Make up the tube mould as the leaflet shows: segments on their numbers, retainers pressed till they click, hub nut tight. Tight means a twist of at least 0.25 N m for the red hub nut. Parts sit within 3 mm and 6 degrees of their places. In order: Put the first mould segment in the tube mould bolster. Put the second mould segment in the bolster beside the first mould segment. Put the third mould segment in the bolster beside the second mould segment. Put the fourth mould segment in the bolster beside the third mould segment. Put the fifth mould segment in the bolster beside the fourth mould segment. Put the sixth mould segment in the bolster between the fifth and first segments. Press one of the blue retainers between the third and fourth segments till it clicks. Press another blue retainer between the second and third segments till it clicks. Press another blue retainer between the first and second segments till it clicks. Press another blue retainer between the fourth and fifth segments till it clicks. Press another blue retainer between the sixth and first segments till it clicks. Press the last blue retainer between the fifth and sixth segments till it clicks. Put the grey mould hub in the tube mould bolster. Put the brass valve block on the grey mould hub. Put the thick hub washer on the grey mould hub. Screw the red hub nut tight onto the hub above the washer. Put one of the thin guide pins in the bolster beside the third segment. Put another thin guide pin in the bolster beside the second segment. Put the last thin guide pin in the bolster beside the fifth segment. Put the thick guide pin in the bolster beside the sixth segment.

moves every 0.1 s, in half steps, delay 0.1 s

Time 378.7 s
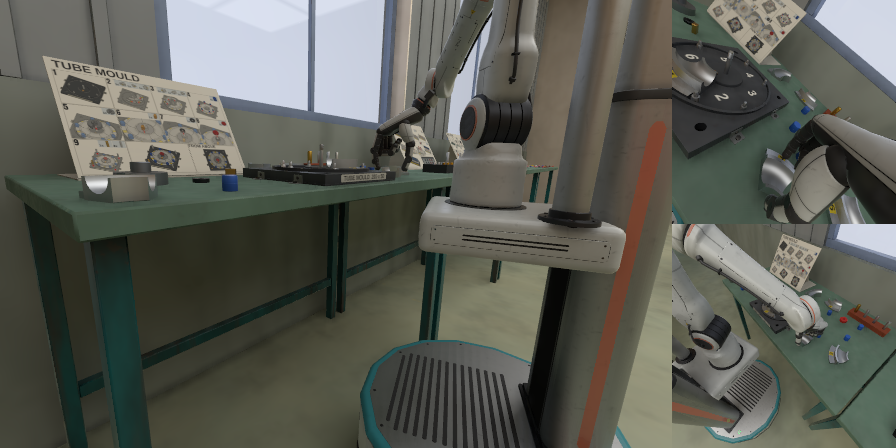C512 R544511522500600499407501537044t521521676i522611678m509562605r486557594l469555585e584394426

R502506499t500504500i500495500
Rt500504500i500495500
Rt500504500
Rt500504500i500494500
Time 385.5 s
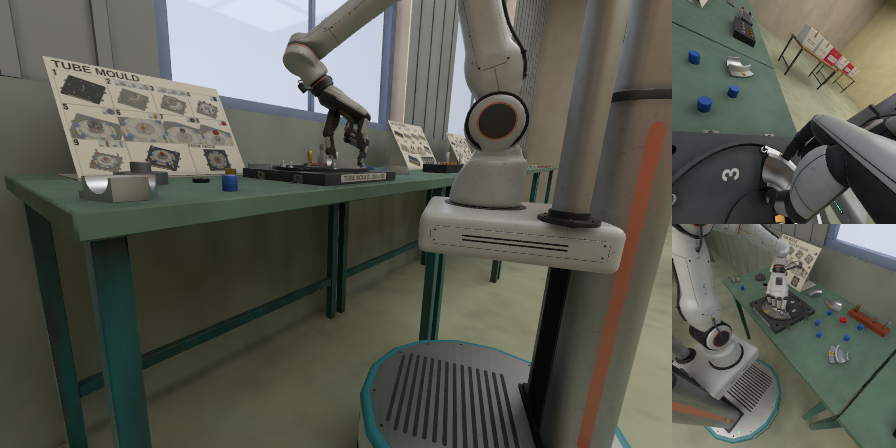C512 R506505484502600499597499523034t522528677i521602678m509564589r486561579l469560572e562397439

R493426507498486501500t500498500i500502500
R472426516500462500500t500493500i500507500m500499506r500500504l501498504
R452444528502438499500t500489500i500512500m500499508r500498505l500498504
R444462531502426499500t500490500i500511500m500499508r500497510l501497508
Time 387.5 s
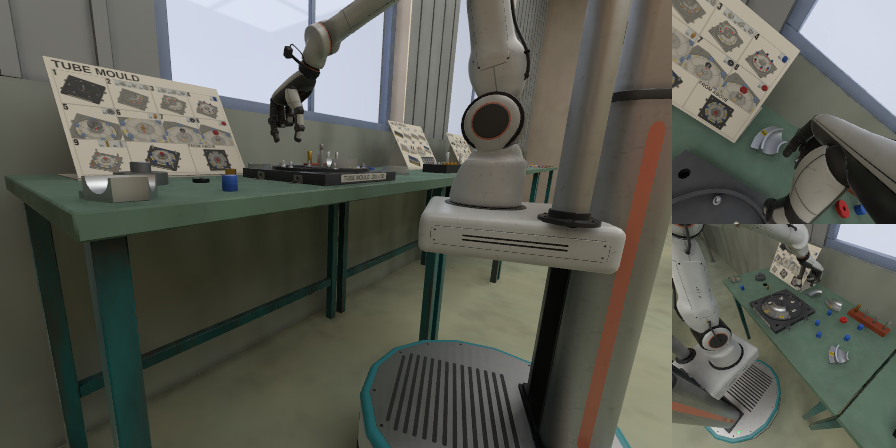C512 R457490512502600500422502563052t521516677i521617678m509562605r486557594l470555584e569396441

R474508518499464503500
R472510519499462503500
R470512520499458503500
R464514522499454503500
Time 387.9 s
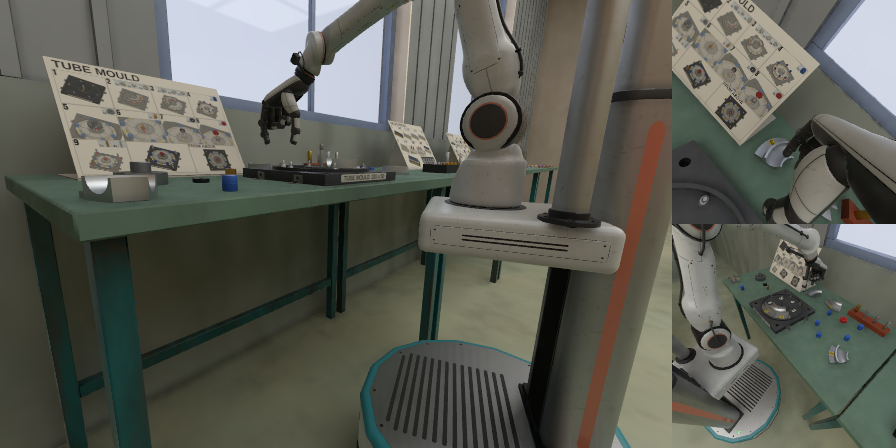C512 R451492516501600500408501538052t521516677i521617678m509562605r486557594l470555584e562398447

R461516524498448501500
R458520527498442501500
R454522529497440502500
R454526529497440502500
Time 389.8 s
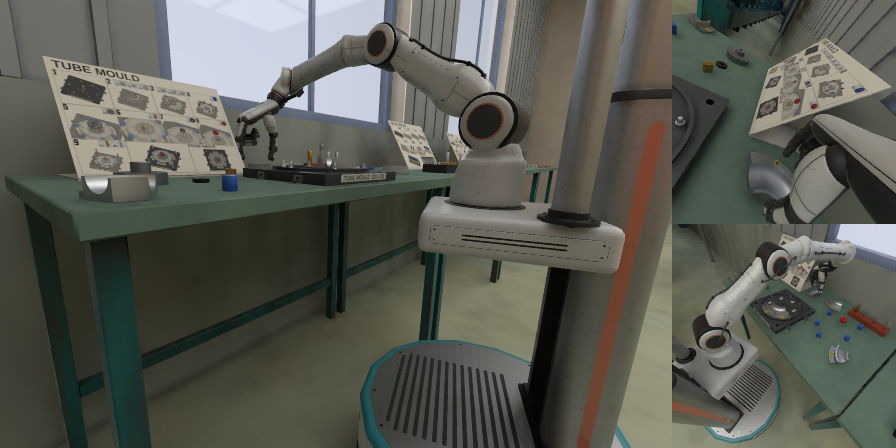C512 R430505528500600499416500446052t521516677i521617678m509562605r486557594l470555584e530432481

hold
R504510502t501505500i500495500
R503522505
R501530504500502500500t500505500i500495500
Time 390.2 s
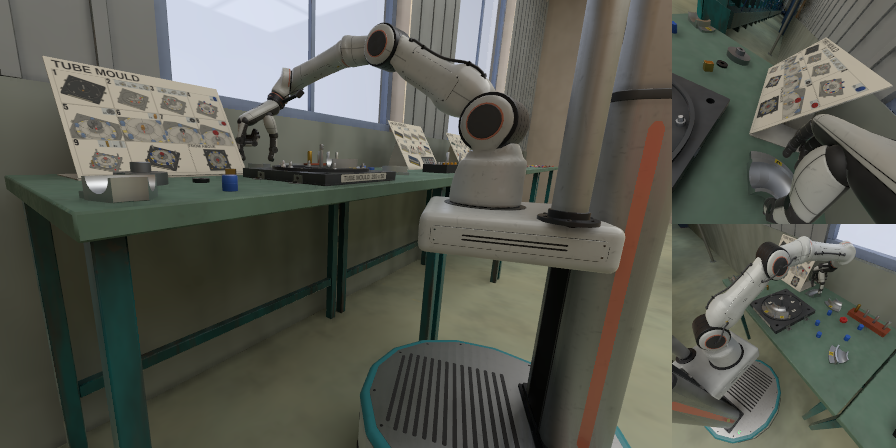C512 R430507529501600499416500446049t521518677i521614678m509562605r486557594l470555584e530432481

R501528502t500504500i500495500
R502522499t500504500i500495500
R502516499t500504500i500495500
Rt500504500i500494500
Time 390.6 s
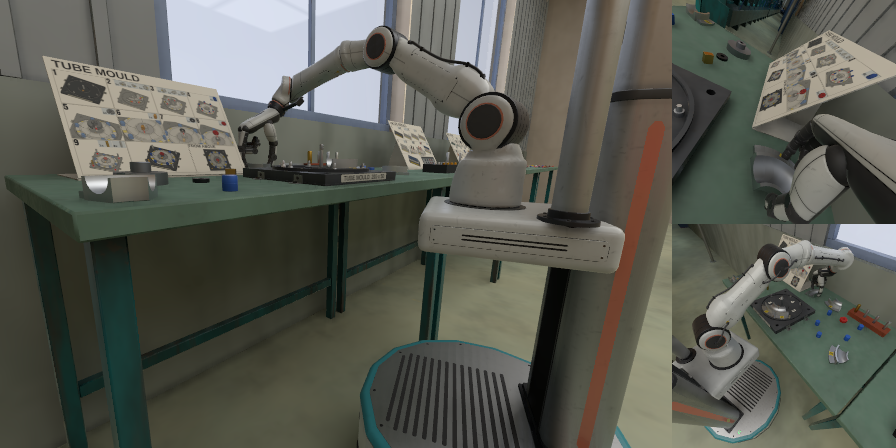C512 R430513529501600499416500447040t522523677i521608678m509562605r486557594l470555584e530433482

Rt500504500i500494500
Rt500505500i500494500
Rt500505500i500494500
Rt499500500i500493500
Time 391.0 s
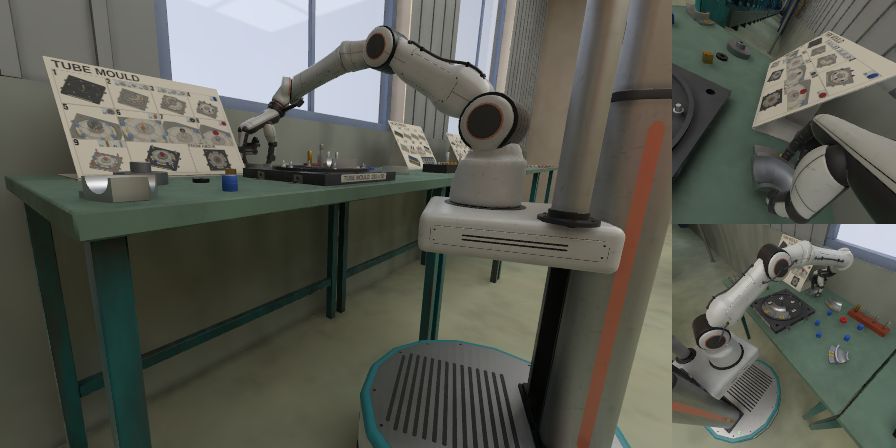C512 R430513529500600499416500447034t522528677i521604678m509562605r486557594l470555584e530433482

Rt500499500i500493500
Rt500508499i501491498m499500499
Rt502522496i503480495m500500496r500501497l500501497
R503500501t503535491i505468490m500499495r500500496l501500496
R504492499501502497500t503536490i505466489m500500495r500500496l501501496
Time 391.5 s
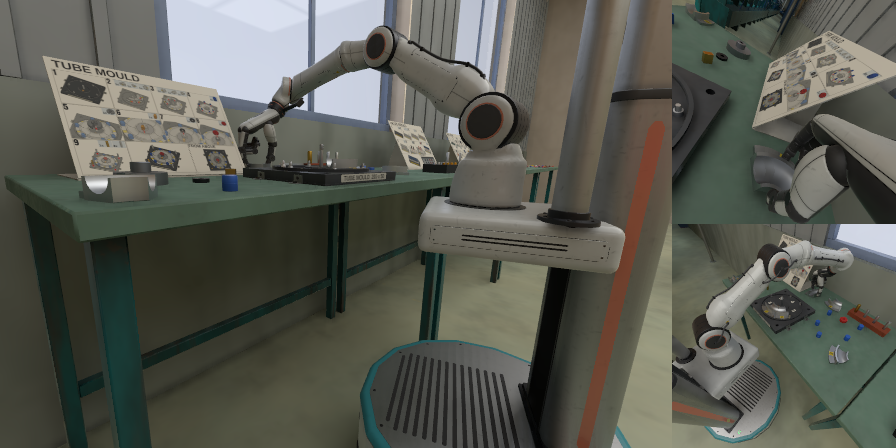C512 R429513529500600499415499447031t522529677i522601678m509562603r486557592l470556583e530433482

R511470498501516497500t503536490i505465489m500500495r500500496l501501496
R518444495500532500500i504465489m500500496r500500496
R527434489502548503500m500500496r500501496l500501497
R533440485504558502500m500500496r500501496l500501497
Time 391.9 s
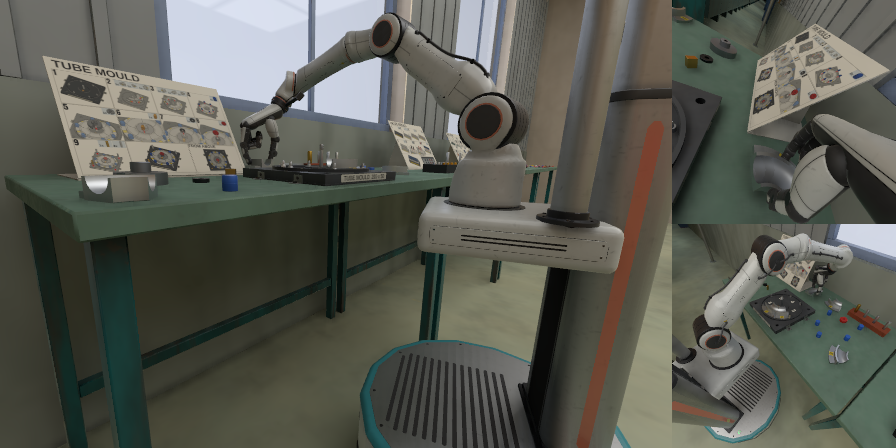C512 R432507529501600498408500462030t522530676i522600678m509562597r486557587l470557578e533427478

R538456481501564502500m500500496r500501496l500501497
R541464482501564502500m500500496r500501496l500501497
R542472481503562501500
R540476480503556501500m500501497r499501497l500501498
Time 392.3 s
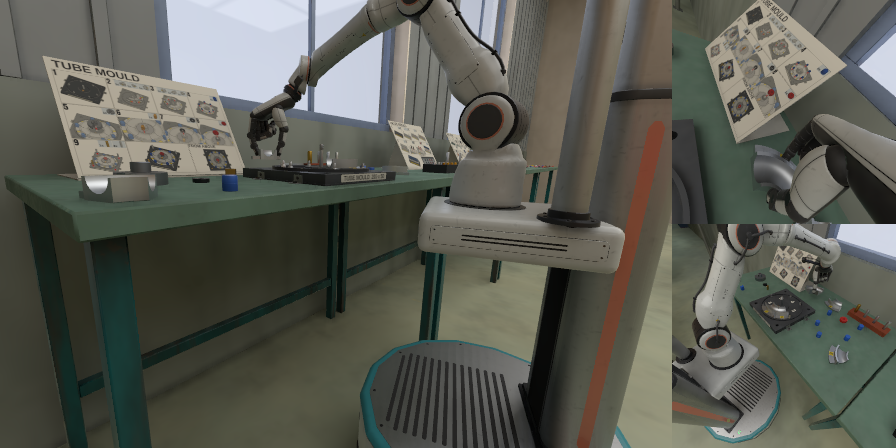C512 R441501525500600498400500509030t522530676i521600678m509562592r486558582l469559574e547409464

R537478480503548501500
R536480482503544501500m500502498r499502498
R534480482502540499500
R530482484502538499500
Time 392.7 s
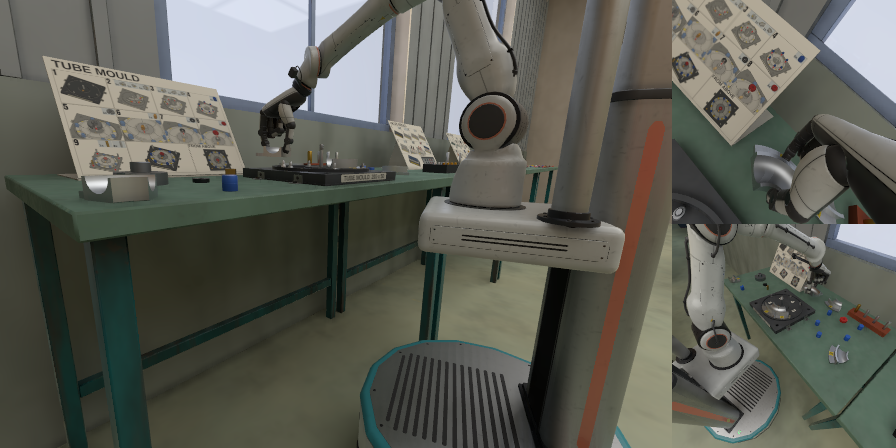C512 R449498521499600499411500545031t522530676i521600678m509564589r486559580l469559573e558401452

R530484484502536499500
R533484485503534498500
R536484482503536498500
R537484480502538499500
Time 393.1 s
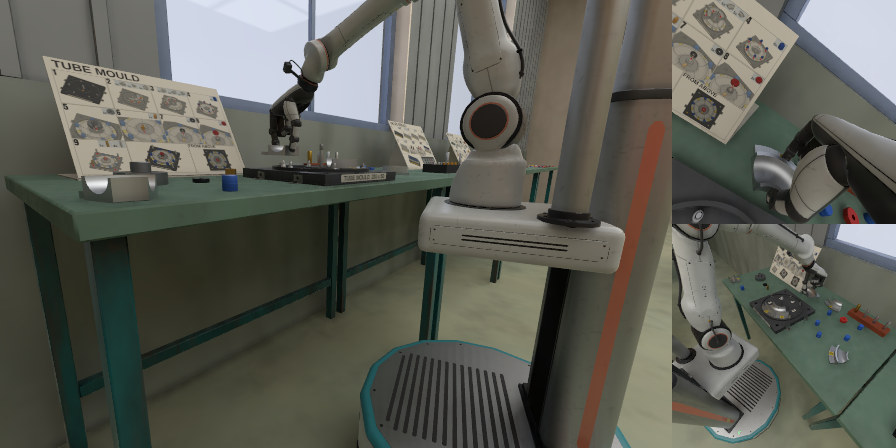C512 R456497518499600499427500568031t522530676i521600678m509564589r486560580l469559572e564397445

R542486476501542497500
R551486475501548497500
R563486469501558497500
R575486461501568497500
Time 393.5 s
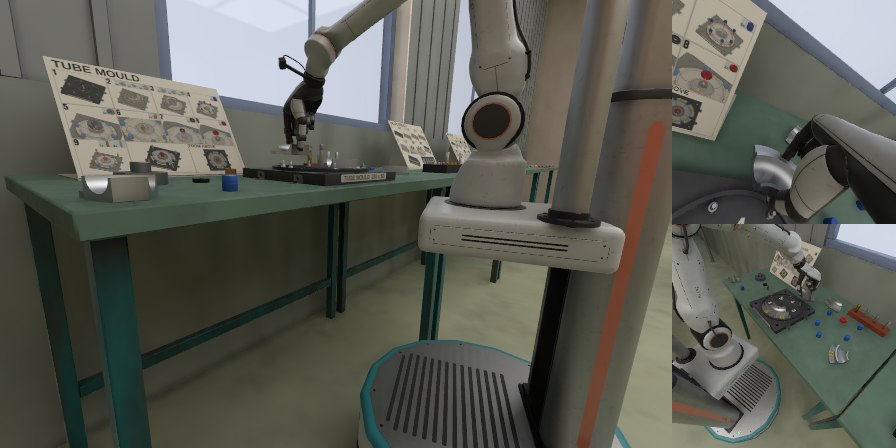C512 R467496512499600499455501589031t522530676i521600678m509564589r486560580l469559572e571395439

R584486457502572496500
R589488453499572496500
R583494458499564496500
R568502465499552496500
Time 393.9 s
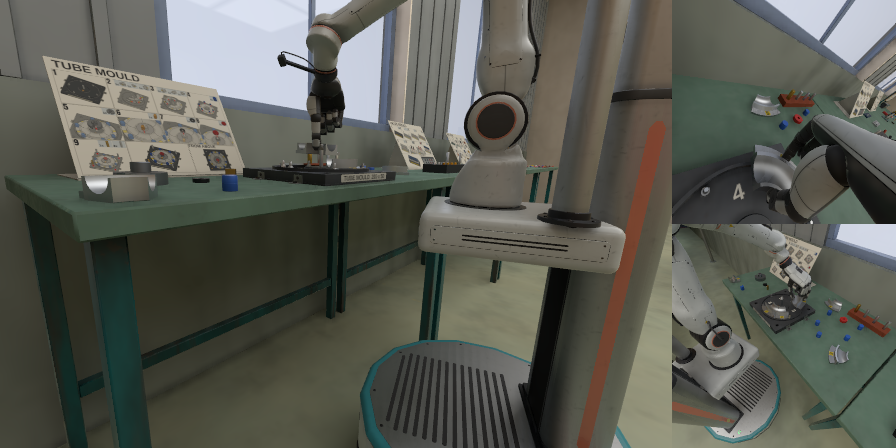C512 R485495503498600500507500600031t522530676i521600678m509564589r486560580l469559572e579394433

R545504477498534494500
hold
R503494501
hold
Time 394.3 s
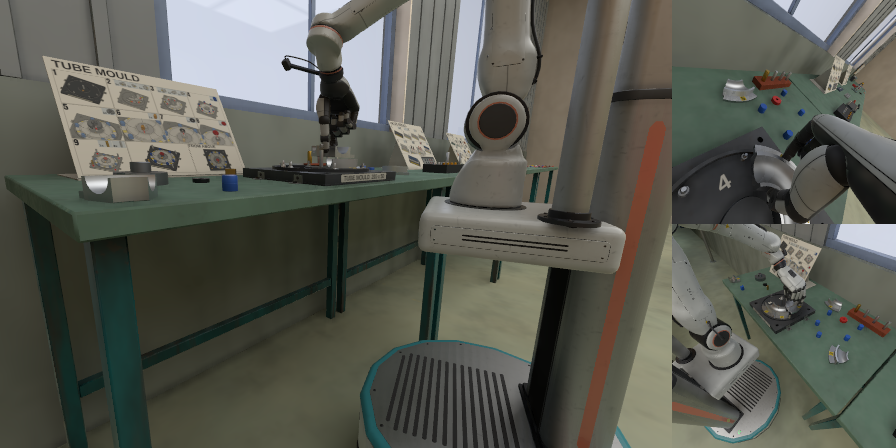C512 R493497499500600500527500596031t522530676i521600678m509564589r486560580l469559572e580394432

hold
hold
hold
hold
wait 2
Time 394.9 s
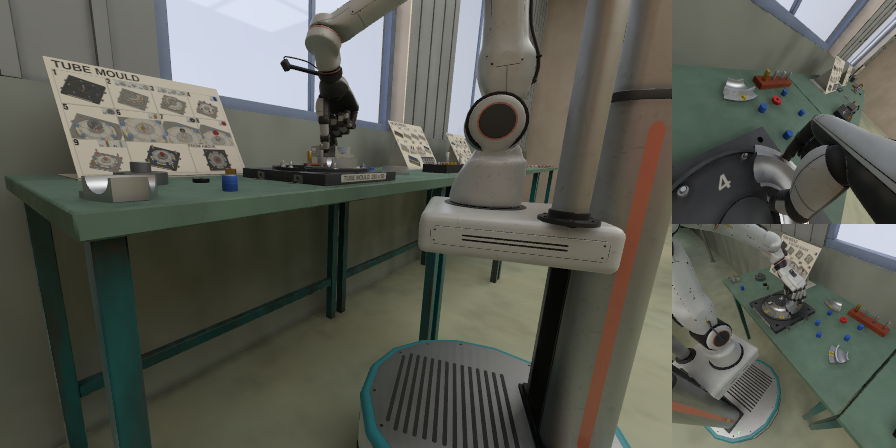C512 R493497499501600499527500596031t522530676i521600678m509564589r486560580l469559572e579394433

R501496502503498501500
R502500503504498499500
R502510503
R501518502
R501520497
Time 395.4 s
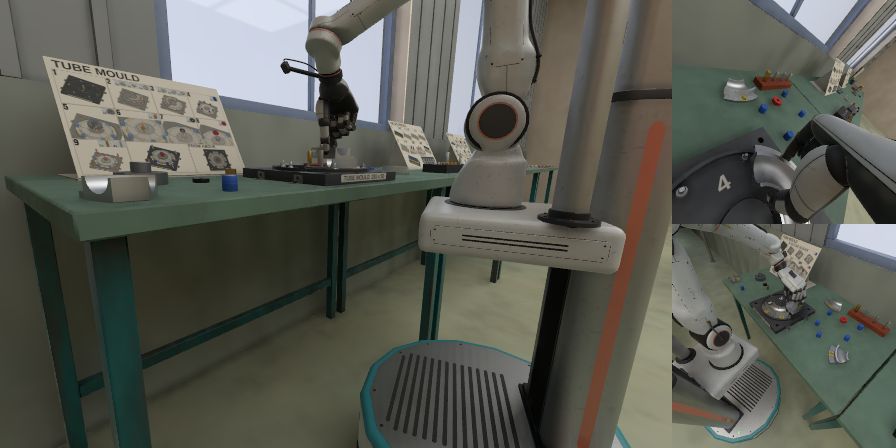C512 R493499500501600501526499597031t522530676i521600678m509564589r486560580l469559572e578394433

R501516494
R501512494
R501510497
R502508499
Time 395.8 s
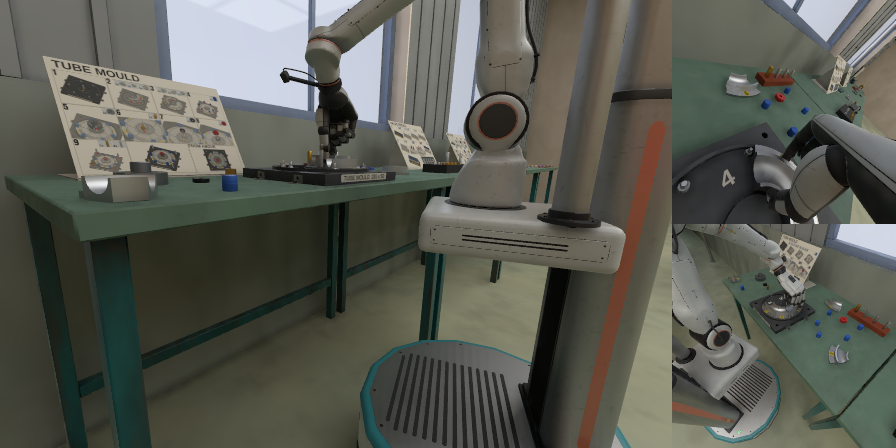C512 R493504499501600501526499596031t522530676i521600678m509564589r486560580l469559572e576395434

R503508501t502536490r500502500
R503504501
hold
hold
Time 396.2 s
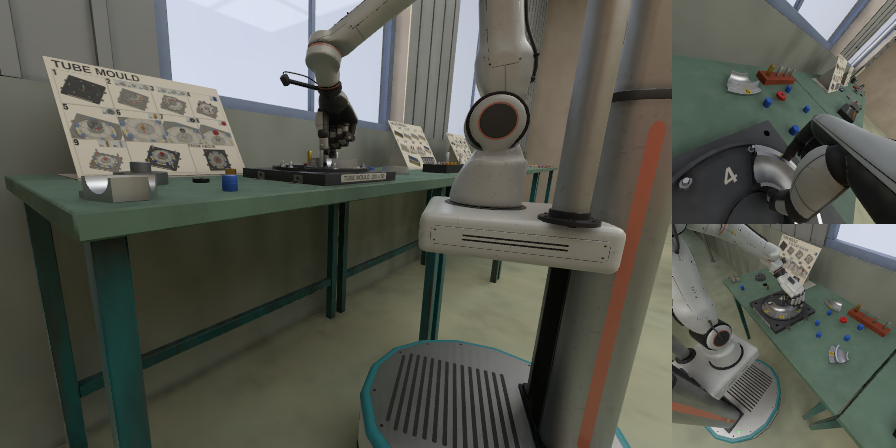C512 R493506498501600501526499597031t522530676i521600678m509564589r486561580l469559573e576395434

R503504501t501518496i503482496
R503502501t499500500i500499500
R503494501t500499500i500501500
R502484499t500499500i500502500
R499454496500498500500t500499500i500502500
R495424489500496500500t500498500i500502500
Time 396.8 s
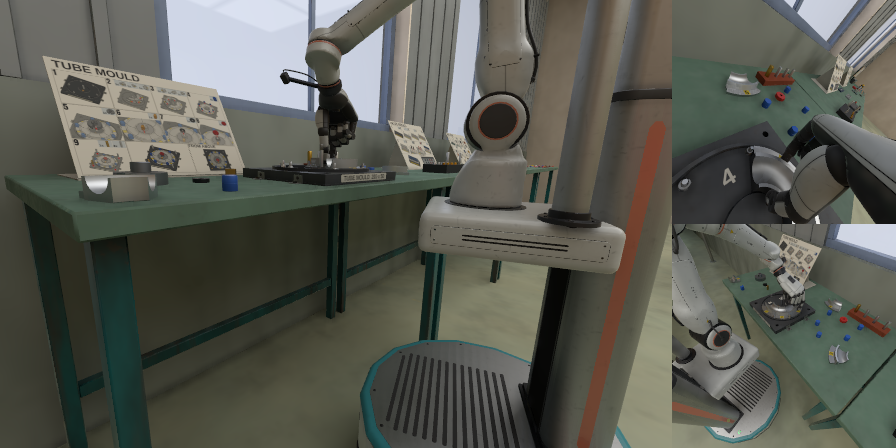C512 R493504498501600501526498597035t522527677i521603678m509564589r486561580l469559573e576395434

R482414459500492500500t500493500i500508500m500498506r500497504l501498503
R468422428500484500500t500489500i500512500m500497510r500498504l500498504
R456442404499480498500t500490500i500511500m500498512r500497509l501497508
R448462392497478499500m500500509r500499506l500499505
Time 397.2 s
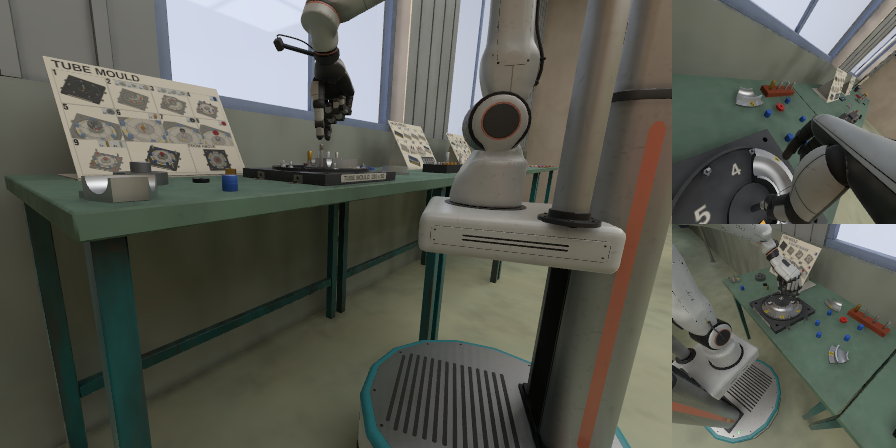C512 R488486488501600502518498598047t521519677i521613678m509561596r486559584l469557576e583394431

R444478386497476499500t500498500m500501506
R444488383497474499500r500500503l500500502
R445496385496474498500m500500502r500500503l501500502
R445500385494474499500r500500503l501500502
